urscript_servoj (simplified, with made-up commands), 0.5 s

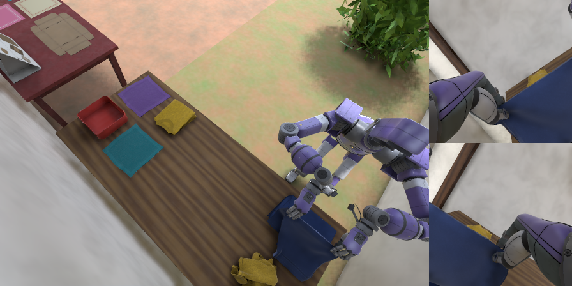R joints 124 35 -70 101 33 -78 63, 689 -98 187, 47 0 -88, 88 0 47, 4, tips 16 33 124, 22 53 126, 2 51 127, -13 48 122. L joints 132 40 -80 102 38 -72 67, 689 115 187, 47 0 -88, -88 1 -47, 3, tips 17 -33 125, 22 -52 126, 9 -51 127, -13 -48 122. Torso joints 253. Base. Camera 1075 -315 1196, -37 -26 -89, -66 75 6
right: servoj([2.1674, 0.6155, -1.2231, 1.7700, 0.5835, -1.3537, 1.0939])
right: rq_move(245)
right: set_thumb([0.016, 0.033, 0.124])
right: set_index([0.022, 0.053, 0.126])
right: set_middle([0.002, 0.051, 0.127])
right: set_ring([-0.013, 0.048, 0.122])
left: servoj([2.2962, 0.6911, -1.3965, 1.7825, 0.6605, -1.2516, 1.1664])
left: rq_move(246)
left: set_thumb([0.017, -0.033, 0.125])
left: set_index([0.022, -0.052, 0.126])
left: set_middle([0.009, -0.051, 0.127])
left: set_ring([-0.013, -0.048, 0.122])
set_torso([0.253])
set_base([0.000, 0.000, 0.0000])

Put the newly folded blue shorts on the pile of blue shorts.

right: servoj([2.1430, 0.6387, -1.2259, 1.8407, 0.5557, -1.3836, 1.1304])
right: rq_move(255)
right: set_thumb([0.020, 0.069, 0.108])
right: set_index([0.018, 0.027, 0.114])
right: set_middle([0.005, 0.038, 0.119])
right: set_ring([-0.012, 0.047, 0.122])
left: servoj([2.2759, 0.7179, -1.3968, 1.8502, 0.6362, -1.2754, 1.1999])
left: rq_move(254)
left: set_thumb([0.019, -0.071, 0.107])
left: set_index([0.018, -0.029, 0.115])
left: set_middle([0.005, -0.038, 0.120])
left: set_ring([-0.013, -0.047, 0.121])
